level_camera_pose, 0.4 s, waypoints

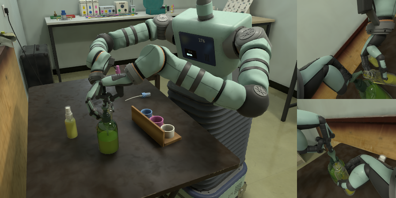R -143 391 695, 59 68 -43, -73 22 -65, 25, tips 12 19 105, 19 56 106, 4 57 106. L -134 332 642, -34 94 -6, 92 35 16, 0, tips 18 -36 68, 15 -38 104, 5 -37 63. Base. Camera 1235, 0 44 90, 100 1 0
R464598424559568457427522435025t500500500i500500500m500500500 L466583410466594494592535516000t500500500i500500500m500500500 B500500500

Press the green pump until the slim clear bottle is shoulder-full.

R464598423559568457427522435010t503529490i498481494m500490496 L467581410467594494593534517000t501499500i500497501
